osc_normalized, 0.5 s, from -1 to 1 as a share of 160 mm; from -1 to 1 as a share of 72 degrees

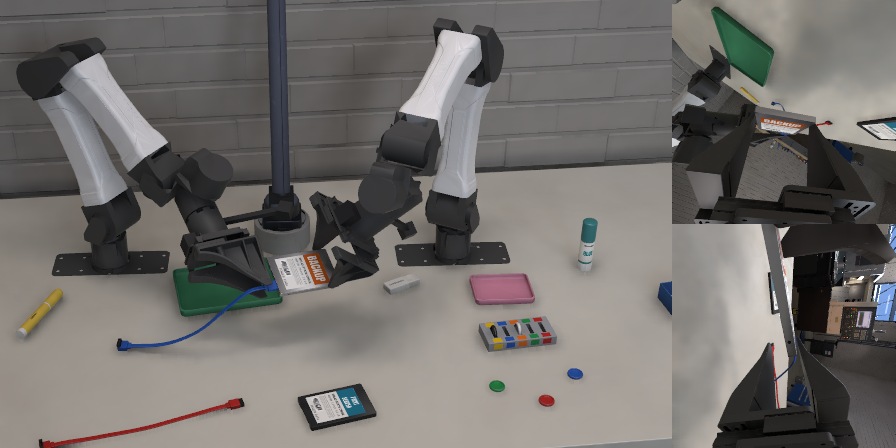R 293 -30 109, 82 38 -42, 34 25 91, 33. L 258 70 120, -2 -76 -65, 87 30 -39, 69. Camera 1703 4 1104, -85 5 -53, 5 100 0

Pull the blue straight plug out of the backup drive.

[0.035, 0.043, 0.023, 0.018, -0.012, 0.005, 0.11, 0.000, 0.000, 0.000, 0.000, 0.000, 0.000, -0.57]
